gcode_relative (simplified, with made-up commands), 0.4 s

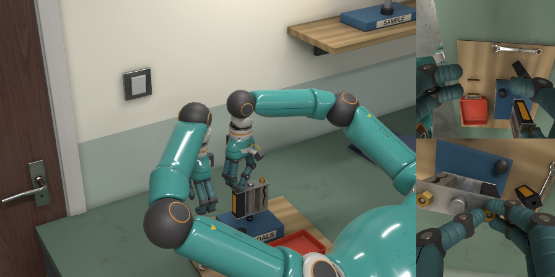R 491 33 1056, -1 1 -100, -5 100 1, 2, tips 0 -9 144, 12 9 145, -12 11 146. L 431 232 1110, 0 0 -100, 97 -26 0, 45, tips 0 32 129, 12 -30 131, -12 -30 131. Base. Camera -500 986 1962, 67 -57 -49, -65 -76 -1

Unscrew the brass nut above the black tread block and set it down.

T1 G91 G1 X2.5 Y1.5 Z0.0 A0.0 B-1.0 C51.1 S0.0
T2 G91 G1 X0.0 Y0.0 Z0.0 A0.0 B0.0 C0.0 S45.0
